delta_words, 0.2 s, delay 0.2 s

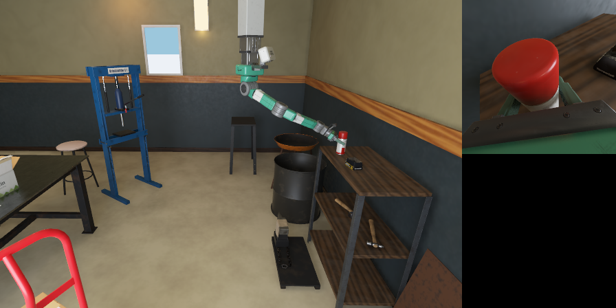R 870 665 1985, 81 47 -35, -40 0 -92, 65. Base. Camera 954, 0 36 93, 100 0 0

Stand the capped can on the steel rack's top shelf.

R down 3 close 26 B500500500
